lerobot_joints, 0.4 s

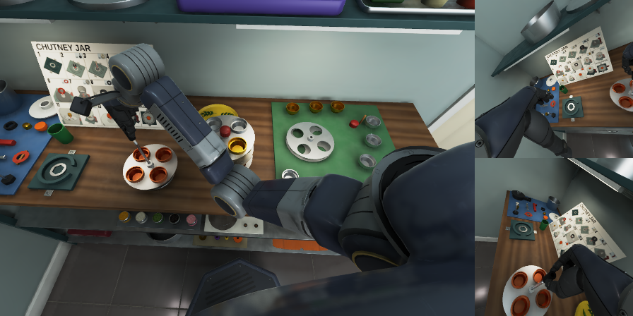R joints -30 51 0 79 6 -93 5, 541 102 231, -6 12 -99, 87 49 0, 5, tips 16 33 125, 15 60 126, 7 45 65, -10 43 57, -21 41 52. L joints 69 88 -48 95 76 -97 19, 485 368 393, 0 0 -100, -100 0 0, 96, tips 15 12 123, 21 -106 124, 4 -106 125, -13 -107 122, -28 -104 102. Torso joints 648. Base. Head -22 57. Camera 98 -24 655, 50 -21 -84, -38 -92 0
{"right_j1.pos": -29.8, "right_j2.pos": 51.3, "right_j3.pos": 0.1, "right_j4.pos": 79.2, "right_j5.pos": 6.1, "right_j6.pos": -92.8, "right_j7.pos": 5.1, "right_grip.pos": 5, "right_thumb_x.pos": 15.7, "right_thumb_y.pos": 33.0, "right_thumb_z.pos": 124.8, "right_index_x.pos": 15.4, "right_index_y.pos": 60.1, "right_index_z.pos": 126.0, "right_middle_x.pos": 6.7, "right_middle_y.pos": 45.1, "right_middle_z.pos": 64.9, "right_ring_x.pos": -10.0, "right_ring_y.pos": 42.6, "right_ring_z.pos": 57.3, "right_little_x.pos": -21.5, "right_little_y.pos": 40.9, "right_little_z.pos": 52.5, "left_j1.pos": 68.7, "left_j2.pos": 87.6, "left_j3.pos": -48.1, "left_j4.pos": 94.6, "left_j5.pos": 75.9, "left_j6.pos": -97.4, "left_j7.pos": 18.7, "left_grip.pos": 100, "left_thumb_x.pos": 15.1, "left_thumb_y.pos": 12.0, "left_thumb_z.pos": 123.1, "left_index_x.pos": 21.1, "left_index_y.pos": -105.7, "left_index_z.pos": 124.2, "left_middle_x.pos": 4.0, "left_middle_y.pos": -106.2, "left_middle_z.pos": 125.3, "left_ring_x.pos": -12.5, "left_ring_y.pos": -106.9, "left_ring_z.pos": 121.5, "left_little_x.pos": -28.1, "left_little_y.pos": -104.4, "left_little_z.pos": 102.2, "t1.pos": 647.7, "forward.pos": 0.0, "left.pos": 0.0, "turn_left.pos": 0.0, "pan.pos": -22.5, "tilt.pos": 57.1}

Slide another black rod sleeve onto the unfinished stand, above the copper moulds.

{"right_j1.pos": -29.7, "right_j2.pos": 49.1, "right_j3.pos": 0.1, "right_j4.pos": 79.0, "right_j5.pos": 6.1, "right_j6.pos": -90.4, "right_j7.pos": 4.9, "right_grip.pos": 0, "right_thumb_x.pos": 17.0, "right_thumb_y.pos": 41.5, "right_thumb_z.pos": 122.7, "right_index_x.pos": 16.7, "right_index_y.pos": 51.1, "right_index_z.pos": 122.9, "right_middle_x.pos": 6.7, "right_middle_y.pos": 45.0, "right_middle_z.pos": 64.8, "right_ring_x.pos": -10.1, "right_ring_y.pos": 42.8, "right_ring_z.pos": 57.1, "right_little_x.pos": -20.7, "right_little_y.pos": 40.0, "right_little_z.pos": 53.3, "left_j1.pos": 68.7, "left_j2.pos": 87.6, "left_j3.pos": -48.1, "left_j4.pos": 94.6, "left_j5.pos": 75.9, "left_j6.pos": -97.4, "left_j7.pos": 18.7, "left_grip.pos": 100, "left_thumb_x.pos": 15.1, "left_thumb_y.pos": 12.0, "left_thumb_z.pos": 123.1, "left_index_x.pos": 21.1, "left_index_y.pos": -105.7, "left_index_z.pos": 124.2, "left_middle_x.pos": 4.0, "left_middle_y.pos": -106.2, "left_middle_z.pos": 125.3, "left_ring_x.pos": -12.5, "left_ring_y.pos": -106.9, "left_ring_z.pos": 121.5, "left_little_x.pos": -28.1, "left_little_y.pos": -104.4, "left_little_z.pos": 102.2, "t1.pos": 647.7, "forward.pos": 0.0, "left.pos": 0.1, "turn_left.pos": 0.0, "pan.pos": -22.4, "tilt.pos": 57.0}
